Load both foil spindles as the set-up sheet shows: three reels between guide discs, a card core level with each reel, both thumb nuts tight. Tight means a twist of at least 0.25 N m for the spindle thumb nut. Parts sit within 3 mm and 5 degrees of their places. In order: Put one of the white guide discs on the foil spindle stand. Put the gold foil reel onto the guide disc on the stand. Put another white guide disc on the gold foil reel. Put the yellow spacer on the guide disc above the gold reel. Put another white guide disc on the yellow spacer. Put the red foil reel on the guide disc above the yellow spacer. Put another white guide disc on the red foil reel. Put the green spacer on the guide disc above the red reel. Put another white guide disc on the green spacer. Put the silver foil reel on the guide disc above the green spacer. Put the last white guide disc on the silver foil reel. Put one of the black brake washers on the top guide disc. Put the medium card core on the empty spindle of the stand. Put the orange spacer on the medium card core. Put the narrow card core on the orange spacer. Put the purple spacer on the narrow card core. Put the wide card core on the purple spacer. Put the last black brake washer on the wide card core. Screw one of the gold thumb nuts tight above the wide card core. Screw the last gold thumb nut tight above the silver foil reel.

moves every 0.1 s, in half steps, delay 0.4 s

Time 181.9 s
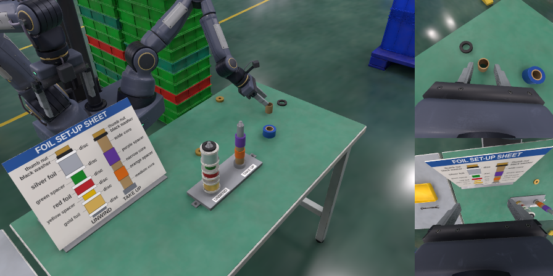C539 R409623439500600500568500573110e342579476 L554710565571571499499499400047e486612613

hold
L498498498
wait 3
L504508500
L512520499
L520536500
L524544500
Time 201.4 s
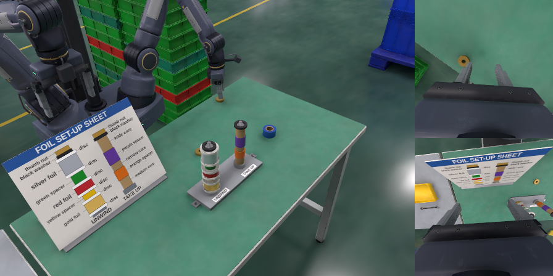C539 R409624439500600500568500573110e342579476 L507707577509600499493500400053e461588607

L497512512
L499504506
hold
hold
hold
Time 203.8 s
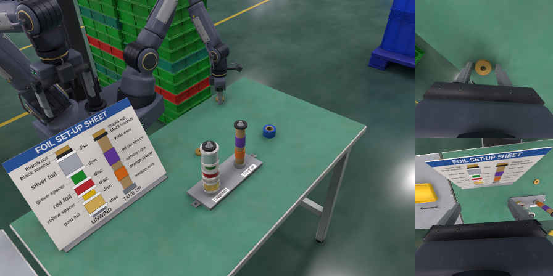C539 R409624439500600500568500573110e342579476 L505724590500600500504500400053e471600616

L499482494500498500500
L500464484500494500500e481480490
L506444459500484498490e478470476
L510432435500474500500e482466463
L514428416500466500500e490470459
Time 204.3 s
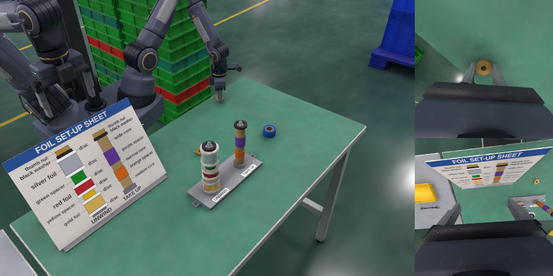C539 R409624439500600500568500573110e342579476 L505724590500600500504500400036e471599616

L515430408500462500500
L515436406500462500500
L517438404500462500500
L517438406500462500500
L515440406498464500500
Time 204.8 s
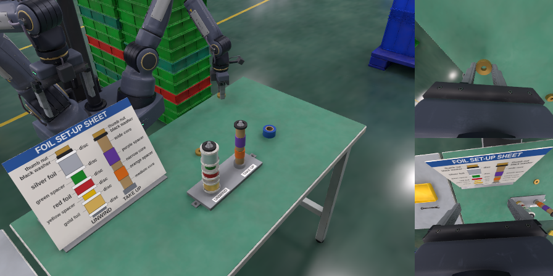C539 R409623439500600500568500573110e342579476 L507710577500600500522500402035e466592609

L515438402498462500500
L515442404500464500500
L517442404500464500500
L515444404500464500500
L515444398498462500500
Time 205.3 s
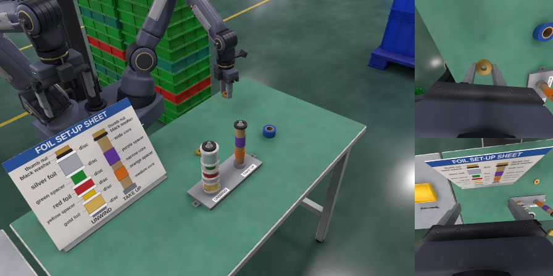C539 R409624439500600500568500573110e342579476 L512693552500600500554500416035e469590601

L515450400498462498500e547524445
L513456398500462498500
L512460394500462500500
L510468391500460500500
L508476393500460498500
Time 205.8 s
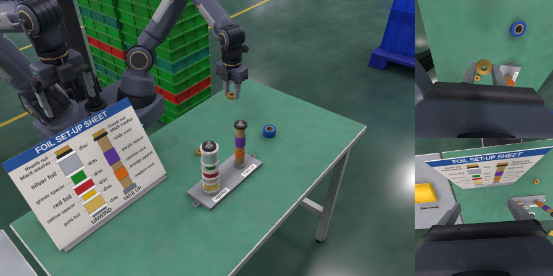C539 R409624439500600500568500573110e342579476 L516678526500600500579501438035e480594590

L506484395500462498500
L505488399498464500500
L504494409498468500500
L503500427500474498500
L501504450500480498500
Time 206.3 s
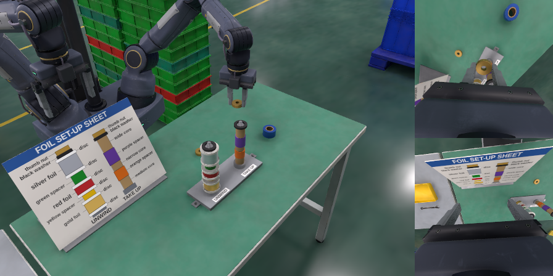C539 R409624439500600500568500573110e342579476 L519669498500600501595500470035e490601569

L499506472498488498500
L501504488
hold
L500498500500500500500
L498498500
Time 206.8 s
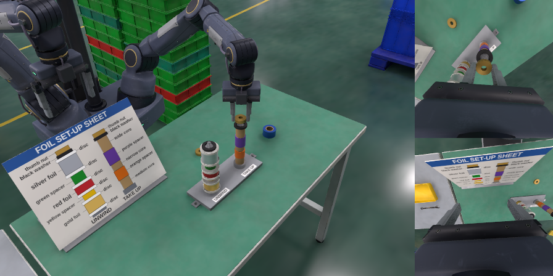C539 R409624439500600500568500573110e341579476 L520668476500600501600500496035e491608549

hold
L498498502
hold
hold
L498498504
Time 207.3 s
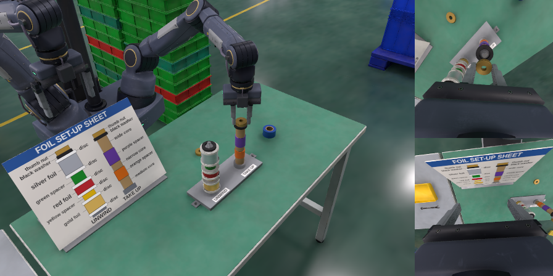C539 R409624439500600500568500573110e341579476 L521669474500600500600500499035e491609547

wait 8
L499498512
L498498524
L499500528500500502500
L498502522
L500508516
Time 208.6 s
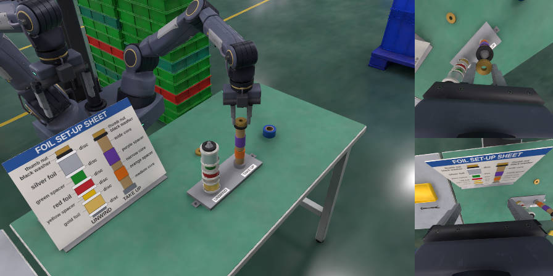C539 R409624439500600500568500573110e341579476 L521669475500600500600500499035e491609547

L499510508
L498510504
L498508502500506500500
L500504502500546500500
L498502502500588500500
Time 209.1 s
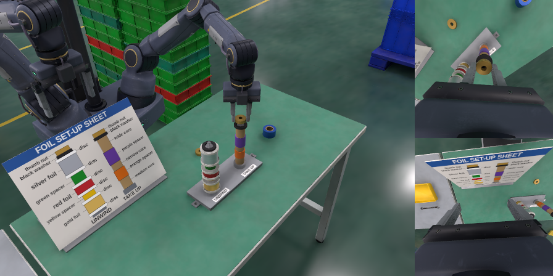C539 R409624439500600500568500573110e341579476 L521671480499600500600501498035e492607552

L498502502500612500500
L498502502500614500500
L498502502500616500500e517522508
L498502502500614500500
L498502504500616500500
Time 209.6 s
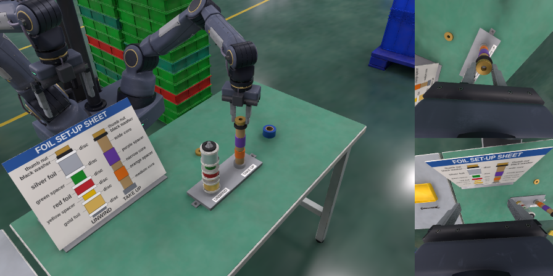C539 R409624439500600500568500573110e341579476 L521672480500600500591500458035e493609553

L498502504500616500500
L498502504500618500500
L498502504500616500500
L498502504500616500500
L498502504500616500500
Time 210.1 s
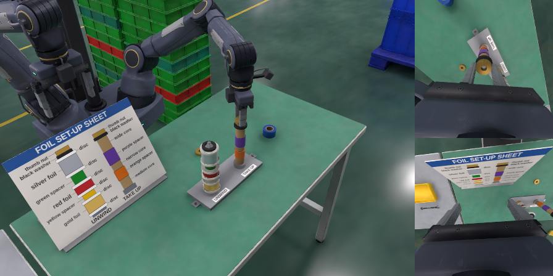C539 R409624439500600500568500573110e342579476 L521672480500600500511500401035e496613554

L498502504500616500500
L498502504500616500500
L500502504500618500500e514526501
L500502504502618500500
L500502504502618500500
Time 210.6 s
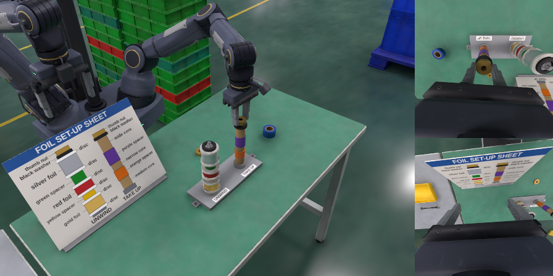C539 R409624439500600500568500573110e341579476 L521672480501600500420500440035e499617556

L500502504500618500500
L500502504500616500500
L500502504500614500500
L500502504500614500500
L500502502500614500500
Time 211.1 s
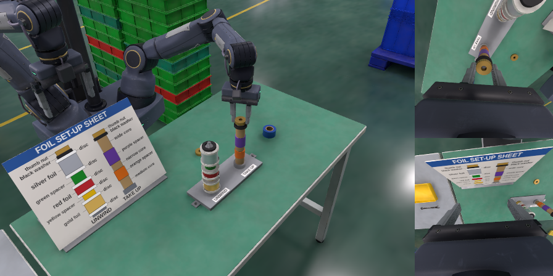C539 R409624439500600500568500573110e341579476 L521672480500600500408500540035e502621556

L500502502500614500500
L500502502500616500500
L500502502500614500500e508522495
L500502502500616500500
L500502502500616500500
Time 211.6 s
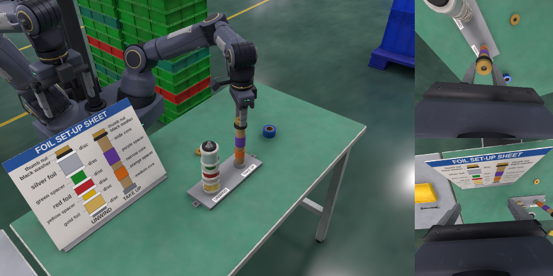C539 R409624439500600500568500573110e341579476 L521672480500600499488500599035e503625556

L500502502500610500500
L500502502500570500500
L500502502500528500500
hold
hold
